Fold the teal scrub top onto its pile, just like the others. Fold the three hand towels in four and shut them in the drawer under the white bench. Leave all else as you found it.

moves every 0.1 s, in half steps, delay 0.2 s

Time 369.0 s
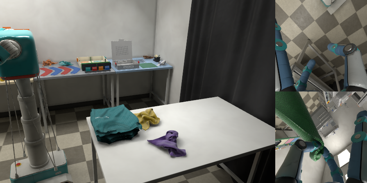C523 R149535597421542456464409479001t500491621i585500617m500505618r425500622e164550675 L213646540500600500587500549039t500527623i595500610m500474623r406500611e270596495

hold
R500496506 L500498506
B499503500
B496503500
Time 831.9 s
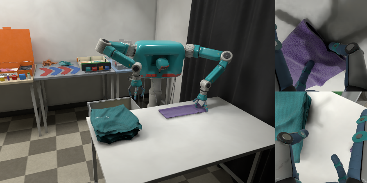C523 R503653602500600500600500493069t500459623i590500614m500541623r408500612e441567621 L645699648492600497592509537034t500524621i595500609m500476621r405500610e693594676

Lt500499501i495500504m500501502r505500504
Lt500500502i497500502m500498503r503500502
Lt500504502i501500499m500494504r498500498
Lt500506502i506500495m500488505r493500494
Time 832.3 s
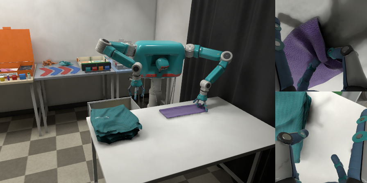C523 R503653602500600500600500493069t500459623i590500614m500541623r408500612e441567621 L646699648492600497592508537013t500516620i589500614m500490617r412500615e693594675

Lt500507502i508500494m500486505r491500493
Lt500506502m500486505
Lm500488504r494500495
Lt500503501m500490503
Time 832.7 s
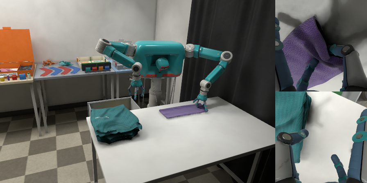C523 R503653602500600500600500493069t500459623i590500614m500541623r408500612e441567621 L646699648492600497592508537027t500522622i595500610m500481621r408500613e693594676

Lm500491503
Lt500498500i499500501m500502500
Lt500490497i497500503m500515495r502500501
Lt500483492i495500504m500526488r504500504
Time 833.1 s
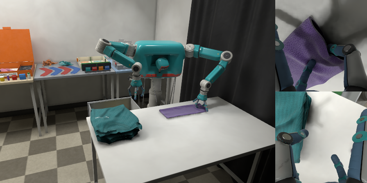C523 R503653602500600500600500493069t500459623i590500614m500541623r408500612e441567621 L646699648492600497592509537037t500524623i597500608m500474623r404500609e693593676

Lt500482491i494500505m500527486r505500504
Lt500485492i495500504m500521488r505500504
Lt500489495i495500504m500513494r505500504
Lt500486492i495500504m500517490r505500504
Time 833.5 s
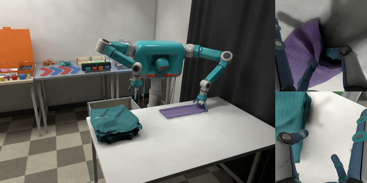C523 R503653602500600500600500493069t500459623i590500614m500541623r408500612e441567621 L646699648492600497592508537009t500514619i592500612m500491616r408500612e693594676

Lt500485492i494500504m500518489r506500504
Lt500482490m500520487r506500504
Lr504500502
Lt500481489i497500502m500521486r504500502
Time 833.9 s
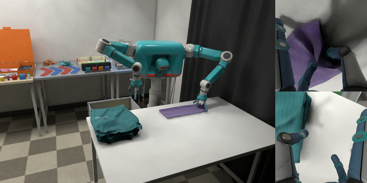C523 R503653602500600500600500493069t500459623i590500614m500541623r408500612e441567621 L645699648492600497592508537007t500513620i586500617m500492617r414500617e693594675

Lt500481488i496500502m500522485
Lm500522484r505500502
Lt500481487i498500501m500523483r505500502
Li497500501r505500502
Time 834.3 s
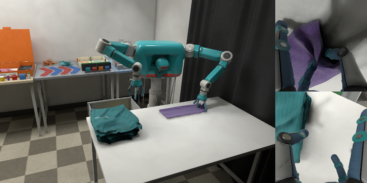C523 R503653602500600500600500493069t500459623i590500614m500541623r408500612e441567621 L646699648492600497592508537007t500512621i581500620m500492618r419500619e693594675

hold
Li497500501r502500501
Li497500501
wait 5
Le502510508
Le506516517
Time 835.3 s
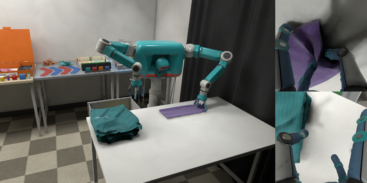C523 R503653602500600500600500493069t500459623i590500614m500541623r408500612e441567621 L646699648492600497592508537006t500512621i576500622m500492618r425500622e693594676

Le506514517
L499492502
L498486499e505502512
L494478499501500498500
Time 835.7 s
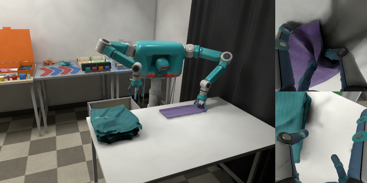C523 R503653602500600500600500493069t500459623i590500614m500541623r408500612e441567621 L646699649492600497592508537006t500512621i576500622m500492618r425500622e694596679

L494470499
L491462495499500497500
L489462496500500496500
L486460496
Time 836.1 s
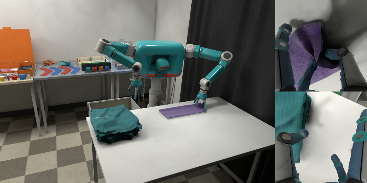C523 R503653602500600500600500493069t500459623i590500614m500541623r408500612e441567621 L644693648494600497592507537006t500512621i576500622m500492618r425500622e694594680

L486460496502500497500
L482462494503500495500
L480464495503500495500
L481464493501500494500
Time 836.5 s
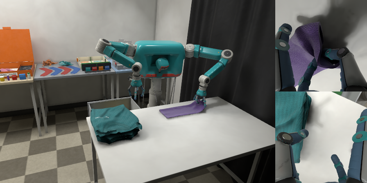C523 R503653602500600500600500493069t500459623i590500614m500541623r408500612e441567621 L642686647496600499593504537006t500512621i576500622m500492618r425500622e694590677

L478464494
L476466493503500495500
L475468492503500495500
L474470489501502494500
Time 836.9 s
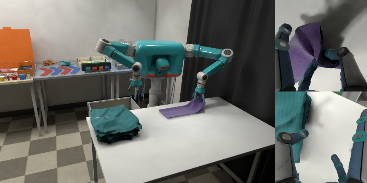C523 R503653602500600500600500493069t500459623i590500614m500541623r408500612e441567621 L636678645500600500593499538006t500512621i576500622m500492618r425500622e692588673

L474472489501500494500
L471474490503500495500m500522484
L467476490503500495500
L465478489501500494500
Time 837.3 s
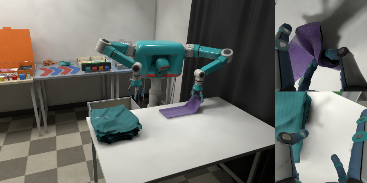C523 R503653602500600500600500493069t500459623i590500614m500541623r408500612e441567621 L632673643504600502593496537006t500512621i576500622m500492618r425500622e688588667

L465480489501500494500
L465482489503500495500
L466484487503500495500e464498458
L466486487501500494500e466494459
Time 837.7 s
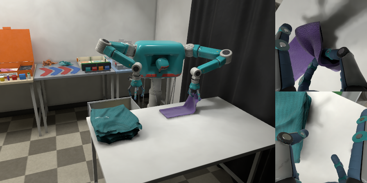C523 R503653602500600500600500493069t500459623i590500614m500541623r408500612e441567621 L624669640508600503592491537006t500512621i576500622m500493618r425500622e682588658

L465486489501500494500
L464488490501500494500
L463488488502500497500
L461492487502500497500
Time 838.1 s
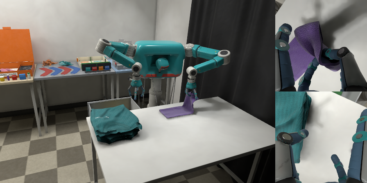C523 R503653602500600500600500493069t500459623i590500614m500541623r408500612e441567622 L616666637513599505592486537006t500512621i576500622m500493618r425500622e675588649

L461494487501500494500
L461498487501500494500
L463500488501500494500
L463502488501500494500
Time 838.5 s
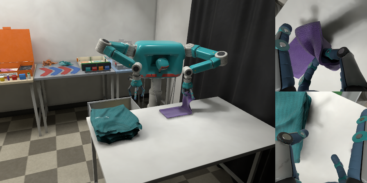C523 R503653602500600500600500493069t500459623i590500614m500541623r408500612e441567622 L608666634517598507591482537006t500512622i576500622m500493618r425500622e666589642

L463506488501500494500
L463508488503500495500
L465510489504500493500
L465512489501500494500
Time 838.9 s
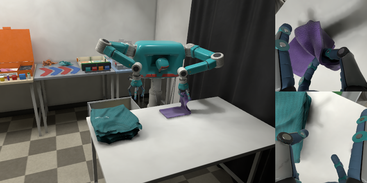C523 R503653602500600500600500493069t500459623i590500614m500541623r408500612e441567622 L601667631521598508590478537006t500513622i576500622m500493618r425500622e656591637

L465512489501500494500
L465512489501500494500
L465514489501502494500
L467516490501502494500
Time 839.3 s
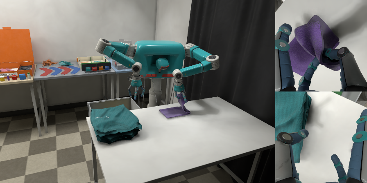C523 R503653602500600500600500493069t500459623i590500614m500541623r408500612e441567622 L593670628525596510589473536006t500513622i576500622m500493618r425500622e646595633

L468518488502500492500
L469520489504500493500
L468522491503500495500
L470522492501500494500
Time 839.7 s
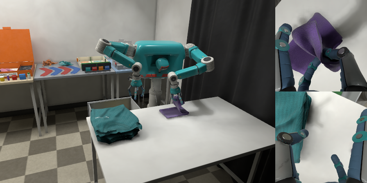C523 R503653602500600500600500493069t500459623i590500614m500541623r408500612e441567622 L586675625531594512588467535006t500513622i576500622m500494617r425500622e636599631

L473524491502500492500
L475526492502500492500
L475528492501500494500
L475528492502500492500t500479486e447516504
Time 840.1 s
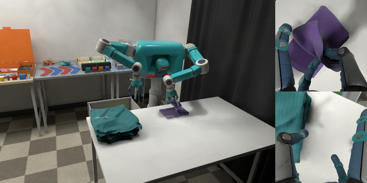C523 R503653602500600500600500493069t500459623i590500614m500541623r408500612e441567622 L580680623535593514586462534006t500513622i576500622m500494617r425500622e626603630

L476528493504500489500e437512505
L476530493504500486500e432518509
L478532494505500484500
L482528494506500485500
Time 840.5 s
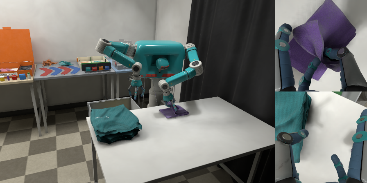C523 R503653602500600500600500493069t500459623i590500614m500541623r408500612e441567621 L575686621541589517583455533006t500513622i576500622m500494617r425500622e613607632

L486524496505500487500
L489518498503500490500m500520486
L494510499501502494500
L498504499
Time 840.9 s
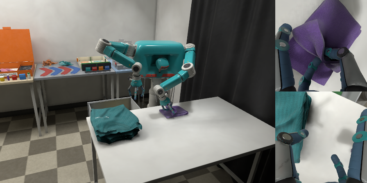C523 R503653602500600500600500493069t500459623i590500614m500541623r408500612e441567621 L572693620551584521578445531005t500514622i576500622m500495617r425500622e602613636

L499500502
hold
hold
hold
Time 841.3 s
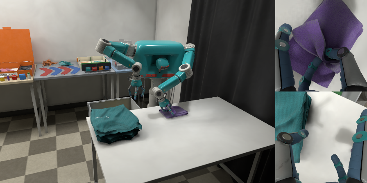C523 R503653602500600500600500493069t500459623i590500614m500541623r408500612e441567621 L571694620552583521577444530005t500514622i576500622m500495617r425500622e600614636

L498496499t500483489i504500498m500514491r495500498
Lt500495496i511500494m500499501r489500494e500512504
L497498501t500505500i516500491m500487506r485500491
Lt500508500i513500492m500483506r486500491
L497496501t500508501i510500493m500483505r490500493
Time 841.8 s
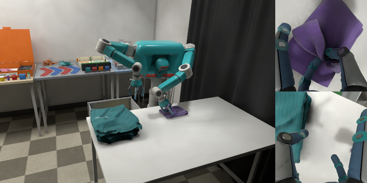C523 R503653602500600500600500493069t500459623i590500614m500541623r408500612e441567621 L571694620552583521577444530009t500515623i581500619m500493618r418500619e600615637

L497496501i507500494r493500494
L496498500t500502501m500496501r495500496e500510504
L494498499499498502500t500499500m500501500
L491498499497498505500t500499500
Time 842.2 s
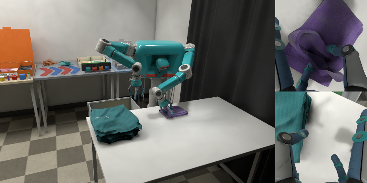C523 R503653602500600500600500493069t500459623i590500614m500541623r408500612e441567621 L571694619552583521577444530034t500523623i594500610m500476623r406500610e600616637

L486496496495500509500
L481498493496500511500
L476498493494500515500
L474498494494500518500
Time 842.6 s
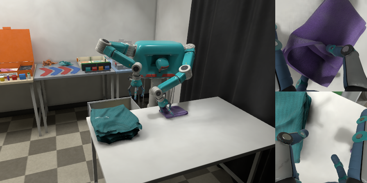C523 R503653602500600500600500493069t500459623i590500614m500541623r408500612e441567622 L568694618547586519580449532031t500522623i596500608m500477623r403500608e601616637

L473496491494500518500
L473496491494500515500
L473498491494500515500
L473498491493500517500
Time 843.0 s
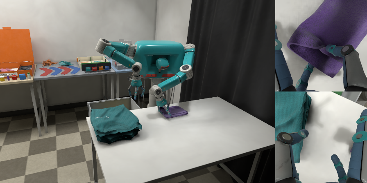C523 R503653602500600500600500493069t500459623i590500614m500541623r408500612e441567622 L561694616536592515585461534031t500522623i596500608m500478623r403500608e602615637

L473496491493500517500
L473496491494500518500
L473496491493500519500
L476494490491500520500
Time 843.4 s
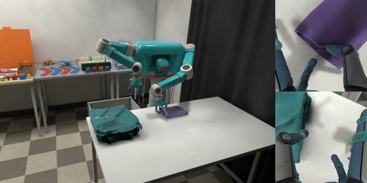C523 R503653602500600500600500493069t500459623i590500614m500541623r408500612e441567622 L555694613525596510589473536031t500522623i596500608m500478623r403500608e603615636

L481484493493500517500
L487474495496500511500
L492468498498500508500
L496468500497500505500t500504500m500496500
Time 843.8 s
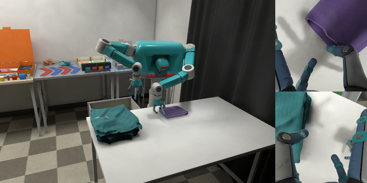C523 R503653602500600500600500493069t500459623i590500614m500541623r408500612e441567622 L551692612514599506592485537031t500522623i596500608m500478623r403500608e607614635

L500468500498500503500t500507500m500493500
L501466498498500503500
L503466499
L507468500499500502500
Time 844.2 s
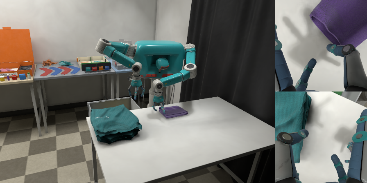C523 R503653602500600500600500493069t500459623i590500614m500541623r408500612e441567622 L550686611510599504592489537040t500527623i596500608m500474623r403500608e610611633

L509470501500500504500
L512470500
L513470501499500502500
L515470502499500502500
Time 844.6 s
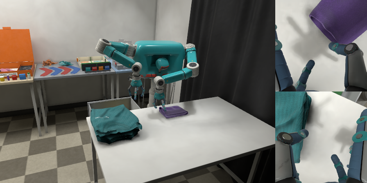C523 R503653602500600500600500493069t500459623i590500614m500541623r408500612e441567622 L552678611507600503593492537045t500529623i596500608m500471623r403500608e615608632

L517472503
L520474502499500502500
L518478501
L517480503499500502500
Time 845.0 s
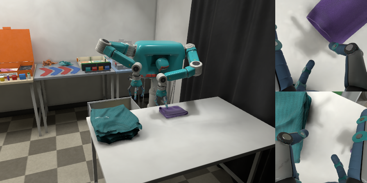C523 R503653602500600500600500493069t500459623i590500614m500541623r408500612e441567622 L555674611506600502593493537045t500529623i596500608m500471623r403500608e620605631

L512484503
L508490502
L504494500
L502496501
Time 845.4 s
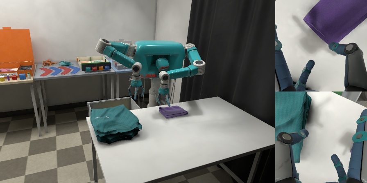C523 R503653602500600500600500493069t500459623i590500614m500541623r408500612e441567622 L558670611505600502593495537045t500529623i596500608m500471623r403500608e624603630

hold
hold
R503498502501498498500t500501500m500499500 L510494503t500507500m500493500
R508500502501496498500 L520492505499498502500
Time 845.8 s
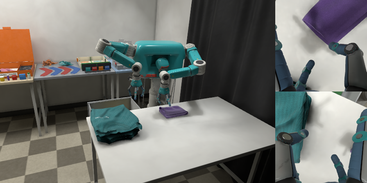C523 R503653602500600500600500493069t500459623i590500614m500541623r408500612e441567622 L559670611505600502593494537045t500529623i596500608m500471623r403500608e624603630

R515504502501494498500 L534488506496496502500
R520506502502494497500 L544484507495496501500
R523508504500492496500 L553482508494494503500
R526512506500490496500 L559482509494492503500m500499500
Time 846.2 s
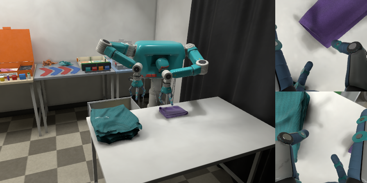C523 R506654602502600501600498496068t500460623i590500614m500541623r408500612e443568620 L565668612504600500592496539058t500536623i596500608m500464623r403500608e632602631

R532512505500490496500 L563482511494494503500
R534512506501490494500 L564482510494494503500
R534514506501490494500 L564484510494494503500
R534516509501490494500 L564486510494494503500
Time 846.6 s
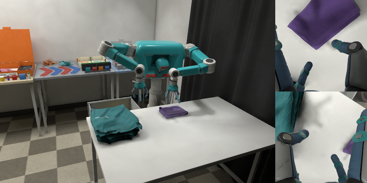C523 R512657603505600502600495504068t500460623i590500614m500540623r408500612e447571617 L579664613502600494590501544059t500536623i596500608m500464623r403500608e647600634

R536516510500490496500 L566486511494492503500
R537516508500492496500 L566488511494492503500
R537516508501492494500 L566492511495494504500
R538518511501490494500 L564494510494494503500t500504500m500496500
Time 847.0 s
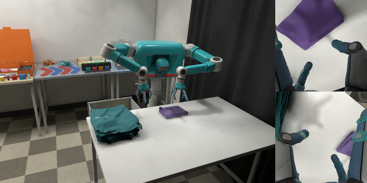C523 R520661604509600503599491511068t500460623i590500614m500540623r408500612e452575614 L593662615499599489587506548059t500536623i596500608m500463623r403500608e661598640

R540518512500490496500 L565496508493490500500t500505500m500495500
R541520513500490496500 L565496508494488499500
R543522514500492496500e536520486 L565496508494488499500
R544522512500492496500e540518487 L564498510494486499500e545484542
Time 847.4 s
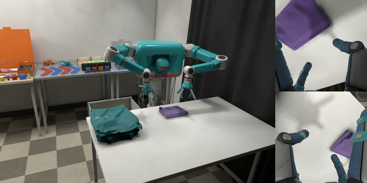C523 R529666606512599505598487518068t500460623i590500614m500540623r408500612e459580611 L607662617499599485584509554067t500540623i596500608m500460623r403500608e674596649

R546522513500492496500 L564498510492486498500
R547524514499490495500 L566498511493486496500
R548524517499490495500 L565500508495486497500
R550526518500492496500 L565500508494486499500
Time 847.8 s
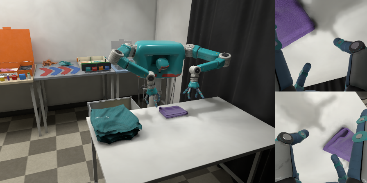C523 R539672609515599506596484524068t500460623i590500614m500540623r408500612e467585608 L621662618503598480578511561069t500541623i596500608m500459623r403500608e683593659

R553528517500492496500 L565502508494486499500
R554528518500492496500 L565502508492486498500
R554528518500492496500 L565502508493488496500
R553528517499492495500 L562502509495488497500
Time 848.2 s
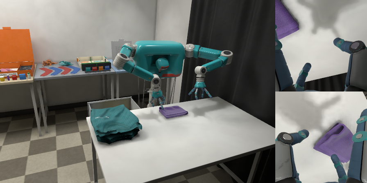C523 R550678612518598507593481530068t500460623i590500614m500540623r408500612e477592607 L635662620506597475572513569069t500541623i596500608m500459623r403500608e690590670

R548526517499492495500e547524502 L556502507494488499500
R539522516499494497500 L547504507494490499500
R531516511499496497500 L536502505497492498500
R521512508501496498500 L523502504498494499500
